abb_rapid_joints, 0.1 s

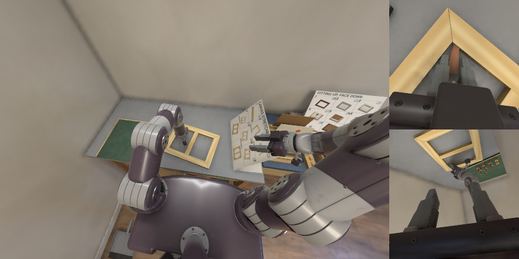R joints 41 0 19 129 -128 -59 37, 326 -217 366, 30 63 -72, -90 44 1, 52. L joints -4 57 42 69 27 -26 -8, 557 196 26, 57 16 -81, 27 -96 0, 19. Torso joints 878. Base. Camera 13 10 881, 55 9 -83, 15 -99 0
T_ROB_R: MoveAbsJ [40.5,0.3,19.1,128.6,-128.3,-59.3,37.2], vmax, fine, tool0;
T_ROB_R: g_MoveTo 51.8;
T_ROB_L: MoveAbsJ [-4.3,57.4,42.3,69.3,27.2,-26.4,-8.2], vmax, fine, tool0;
T_ROB_L: g_MoveTo 19.1;
Set_torso [877.6];
Set_base [0.0,0.0,0.0];

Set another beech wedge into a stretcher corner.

T_ROB_L: MoveAbsJ [-4.4,57.4,42.3,69.4,27.5,-26.3,-8.4], vmax, fine, tool0;
T_ROB_L: g_MoveTo 34.1;
